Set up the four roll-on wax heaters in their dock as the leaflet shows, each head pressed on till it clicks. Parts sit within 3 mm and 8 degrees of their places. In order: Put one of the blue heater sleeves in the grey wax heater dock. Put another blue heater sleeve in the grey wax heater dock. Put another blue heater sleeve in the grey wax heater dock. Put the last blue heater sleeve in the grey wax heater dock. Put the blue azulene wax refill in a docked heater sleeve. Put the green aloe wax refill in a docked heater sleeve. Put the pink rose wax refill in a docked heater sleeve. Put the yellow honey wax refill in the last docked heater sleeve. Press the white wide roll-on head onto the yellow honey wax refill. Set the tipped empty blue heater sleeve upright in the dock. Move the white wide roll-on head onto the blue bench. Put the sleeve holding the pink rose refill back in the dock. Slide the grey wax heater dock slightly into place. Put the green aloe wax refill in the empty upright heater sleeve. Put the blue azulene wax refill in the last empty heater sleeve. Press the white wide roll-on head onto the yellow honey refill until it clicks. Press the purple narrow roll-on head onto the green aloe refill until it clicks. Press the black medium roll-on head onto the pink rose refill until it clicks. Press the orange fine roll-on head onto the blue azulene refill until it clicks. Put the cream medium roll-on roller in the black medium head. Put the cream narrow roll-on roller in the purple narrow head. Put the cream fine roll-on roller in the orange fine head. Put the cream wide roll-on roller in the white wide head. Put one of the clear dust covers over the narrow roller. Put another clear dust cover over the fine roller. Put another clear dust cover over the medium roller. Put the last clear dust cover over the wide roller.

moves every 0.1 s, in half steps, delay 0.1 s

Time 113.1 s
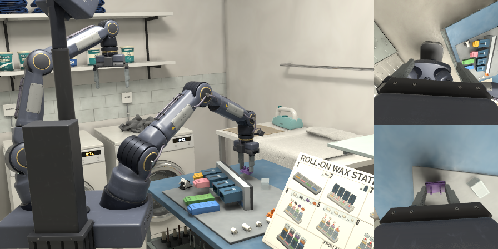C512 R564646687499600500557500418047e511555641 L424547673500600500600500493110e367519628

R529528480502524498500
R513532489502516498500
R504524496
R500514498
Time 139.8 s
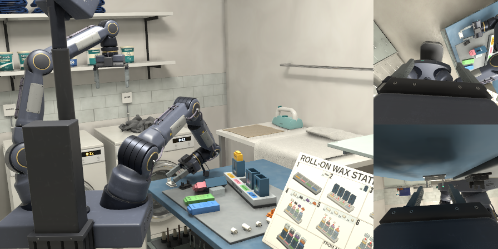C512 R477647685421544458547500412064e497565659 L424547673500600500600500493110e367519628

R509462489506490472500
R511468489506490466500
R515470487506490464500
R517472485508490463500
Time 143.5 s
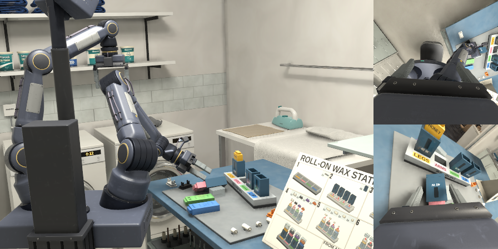C512 R518640659584554488527441424068e429543652 L424547673500600500600500493110e367518628

R505522482
R505526478502500502500
R505522480
R503514486
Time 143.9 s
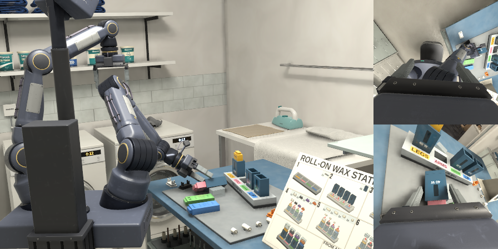C512 R519645656583554489528442424068e426548655 L424547673500600500600500493110e367518628

hold
R500500498
hold
R500500498500500500487
hold
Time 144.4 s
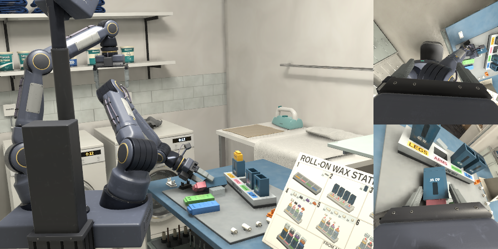C512 R519647654583554489528442423068e425552657 L424547673500600500600500493110e367518628

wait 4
R498498498500500500493
R498498498500500500504
hold
hold
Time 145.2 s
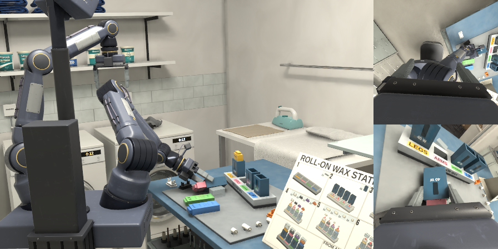C512 R519647654583554489528442423060e425552657 L424547673500600500600500493110e367518628

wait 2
R500492498
R500484498
R500476498e513470483
R500468498e517464477
R498460498e516456469
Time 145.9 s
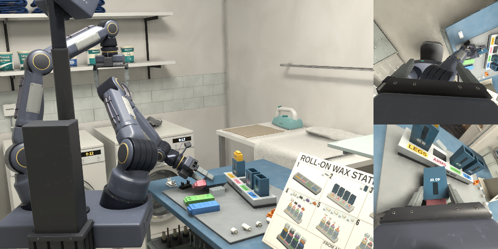C512 R519644654583555489528442424060e427546653 L424547673500600500600500494110e367519628

R498454498e516454465
R500468498e511470477
R500486498e506490492
Re502500498
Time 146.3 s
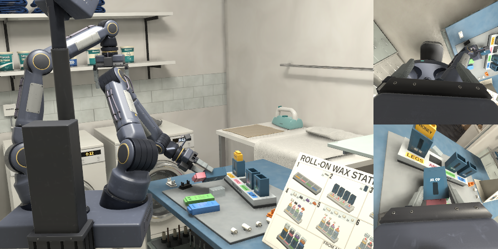C512 R519637654583555489528442423060e430539648 L424547673500600500600500493110e367518628

hold
hold
hold
R498486498
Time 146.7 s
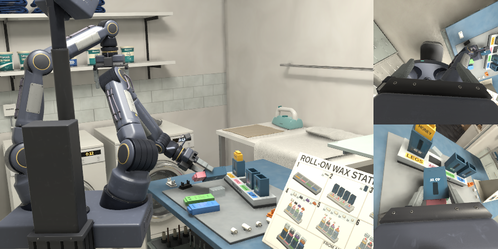C512 R519637654583555489528442424060e430539648 L424547673500600500600500493110e367519628

R498470498500498500500
R500454500500492502500
R500444502500484508500
R500448502499476512500
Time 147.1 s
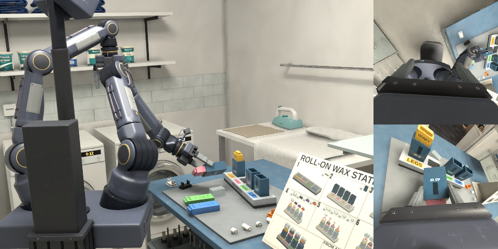C512 R519630655582556492532442425060e432533642 L424547673500600500600500493110e367519628

R500458502499470514500
R500464504497468516500
R498464504495468516500
R500464504495468516500
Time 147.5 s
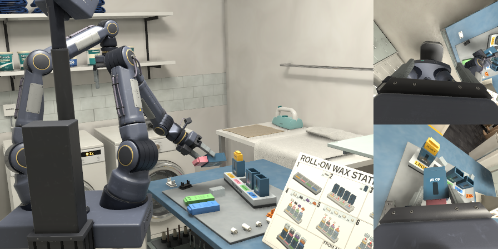C512 R519620656573567511558447438060e447516616 L424547673500600500600500494110e367519628

R500466504493468516500
R502468502491468515500e572488398
R500470502491466515500e528498424
R500466504491466513500
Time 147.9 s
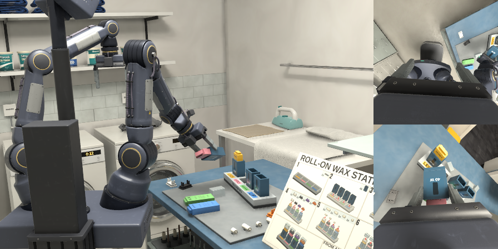C512 R520614657560577523577453457060e462513594 L424547673500600500600500493110e367519628

R502464502489468513500
R504464498487468511500e498502462
R506466498487466511500e496502472
R506464500487464511500e499502480
